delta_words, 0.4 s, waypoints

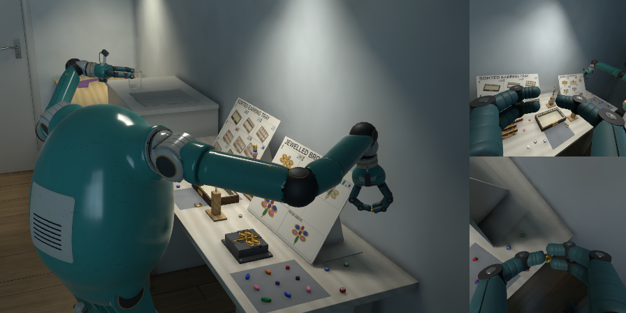R 404 656 1369, 22 97 4, 94 -20 -28, 3, tips 0 -12 129, 12 6 130, -12 10 131. L -388 410 2033, 99 8 -15, -14 -11 -98, 21, tips 0 20 129, 12 -18 130, -12 -18 130. Base. Camera 846, 1 34 94, 100 -2 0

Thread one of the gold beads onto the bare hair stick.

R left 78 up 48 away 20 tipleft 2 close 3t500502499i500501500m500498499 L right 0 close 1t500500500i500500500m500500500 B500500500
